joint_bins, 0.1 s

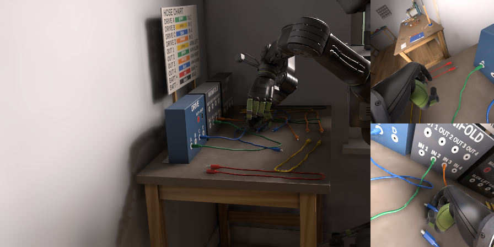R joints 113 23 -123 125 -128 65 -54, 429 -41 -3, 2 18 -98, 99 -13 -1, 3, tips 17 33 106, 18 58 108, 6 43 69, -10 40 61, -21 40 55. L joints 137 45 -125 126 -88 104 -17, 399 283 137, 24 0 -97, 1 -100 0, 9, tips 18 -30 107, 18 -64 108, 7 -43 74, -10 -40 66, -21 -39 59. Torso joints 256. Base. Camera 142 1651 504, 32 -91 -26, -95 -31 -7

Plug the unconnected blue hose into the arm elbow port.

128 128 128 128 128 128 128 20 128 128 128 128 128 128 128 128 128 128 128 128 128 128 128 128 128 128 128 128 128 128 24 128 128 128 128 128 128 128 128 128 128 128 128 128 128 128 128 128 128 128
